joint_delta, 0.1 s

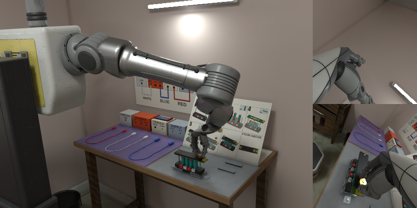R joints 20 76 -49 109 97 -40 -50, 471 -393 104, -2 -2 -100, 35 94 -3, 13, tips 16 37 134, 26 66 135, 6 65 135, -11 46 61. L joints -4 46 2 141 -28 -37 145, 513 350 608, 81 -56 17, -47 -80 -36, 104, tips 9 10 133, 25 -112 135, 7 -113 135, -11 -113 131. Torso joints 890. Base. Camera -581 -919 662, 79 56 -27, 56 -82 -6

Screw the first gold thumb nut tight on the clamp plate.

R399498542564220599869487t500512496i498494498m500494498r500500499 L502502499501502496500500 T499 B500500500
